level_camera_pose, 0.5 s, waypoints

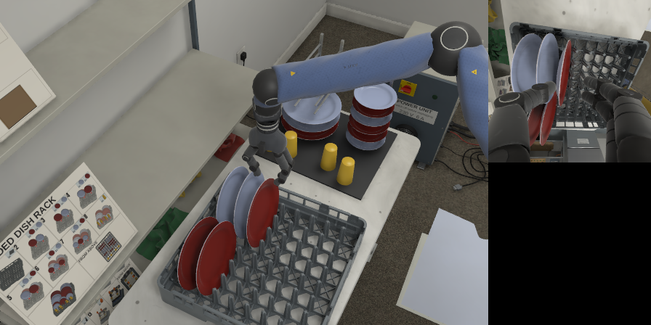R 62 1186 995, 4 99 -11, 91 -8 -40, 48, tips 0 -36 176, 15 34 178, -15 34 178. Base. Camera 2219, -1 75 66, 100 1 0
R515796499504599489591492460048t500500500i500500500m500500500 B500500500

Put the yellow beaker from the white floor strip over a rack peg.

R551810525502599486596494474074t500487500i500513500m500514500 B500500501
